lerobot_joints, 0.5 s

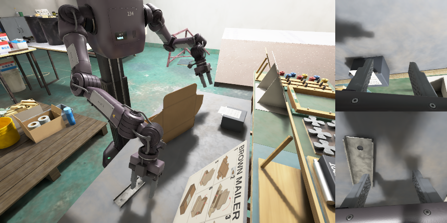R joints 41 17 -25 48 -24 -77 105, 648 -331 46, 13 -38 -92, 94 33 0, 65. L joints -20 44 20 122 -71 -43 86, 430 359 153, 50 0 -87, 0 100 0, 55. Torso joints 798. Base. Camera 951 -504 605, -59 58 -56, 70 71 0
{"right_j1.pos": 41.1, "right_j2.pos": 17.1, "right_j3.pos": -25.2, "right_j4.pos": 47.5, "right_j5.pos": -24.4, "right_j6.pos": -77.1, "right_j7.pos": 105.4, "right_grip.pos": 59, "left_j1.pos": -20.2, "left_j2.pos": 44.5, "left_j3.pos": 20.4, "left_j4.pos": 121.7, "left_j5.pos": -70.5, "left_j6.pos": -43.2, "left_j7.pos": 85.7, "left_grip.pos": 50, "t1.pos": 798.3, "forward.pos": 0.0, "left.pos": 0.0, "turn_left.pos": 0.0}

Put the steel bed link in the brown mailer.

{"right_j1.pos": 30.3, "right_j2.pos": 18.7, "right_j3.pos": -19.1, "right_j4.pos": 62.8, "right_j5.pos": -24.0, "right_j6.pos": -86.3, "right_j7.pos": 111.1, "right_grip.pos": 59, "left_j1.pos": -20.1, "left_j2.pos": 44.5, "left_j3.pos": 20.2, "left_j4.pos": 121.5, "left_j5.pos": -70.5, "left_j6.pos": -43.2, "left_j7.pos": 85.6, "left_grip.pos": 50, "t1.pos": 798.4, "forward.pos": 0.1, "left.pos": 0.1, "turn_left.pos": 0.0}
